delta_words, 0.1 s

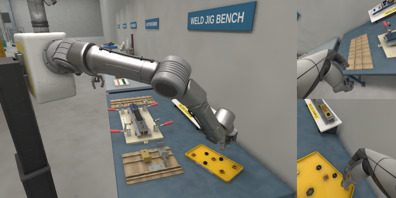R 356 564 779, 1 100 1, 68 -1 73, 0, tips 18 37 122, 20 55 123, 7 47 80, -11 43 71. L -439 462 1532, 0 100 0, -72 0 -70, 50, tips 13 -18 134, 26 -83 136, 7 -84 136, -11 -44 71. Base. Camera 649, -1 36 93, 100 3 0

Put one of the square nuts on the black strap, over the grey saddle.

R right 33 down 20 near 34 tipaway 0t501505500i500500500m500500500r500500499 L right 0 close 1t500500500m500499500r500500499
